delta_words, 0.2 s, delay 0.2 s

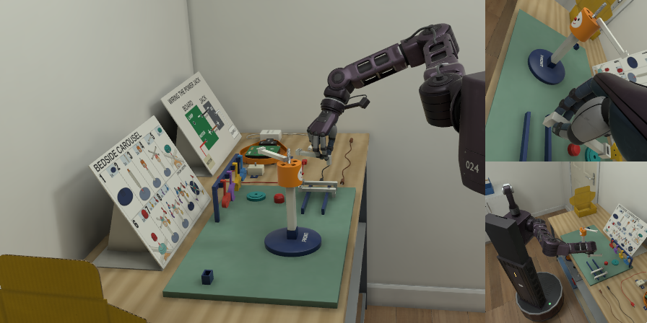R 184 561 1586, 0 100 1, -68 1 -73, 7, tips 12 28 104, 20 47 106, 5 49 105, -8 33 49, -18 34 44. Base. Camera 730, -2 34 94, 100 7 0

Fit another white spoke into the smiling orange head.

R left 15 up 66 near 36 tipnear 1 cw 30 close 7t502514495i498491497m500494497r500501498l500500500 B500500500
